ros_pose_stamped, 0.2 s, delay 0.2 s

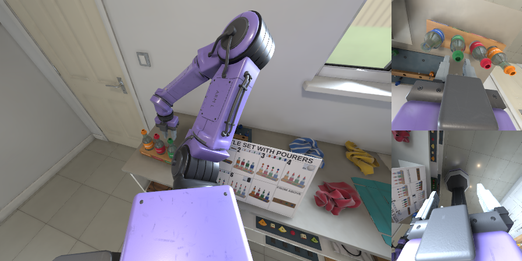R 483 -73 433, 0 0 -100, 0 -100 0, 94. L -33 529 212, 0 0 -100, -93 36 0, 35. Base. Head 85 46. Camera 57 81 703, 6 69 -72, 100 -9 0
right_pose: {position: {x: 0.4828, y: -0.0725, z: 0.4330}, orientation: {x: 1.000, y: -0.001, z: 0.000, w: 0.000}}
right_gripper: {position: 0.0940}
left_pose: {position: {x: -0.0333, y: 0.5294, z: 0.2116}, orientation: {x: 0.564, y: -0.826, z: 0.001, w: 0.001}}
left_gripper: {position: 0.0347}
base: {forward: 0.0000, left: 0.0000, turn_left: 0.000}
head: {pan: 1.483, tilt: 0.798}

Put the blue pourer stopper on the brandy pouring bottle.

right_pose: {position: {x: 0.4834, y: -0.0729, z: 0.4327}, orientation: {x: 1.000, y: -0.001, z: 0.000, w: 0.000}}
left_pose: {position: {x: 0.0144, y: 0.5504, z: 0.2315}, orientation: {x: 0.429, y: -0.903, z: 0.007, w: 0.013}}
base: {forward: 0.0001, left: 0.0000, turn_left: 0.000}
head: {pan: 1.481, tilt: 0.798}
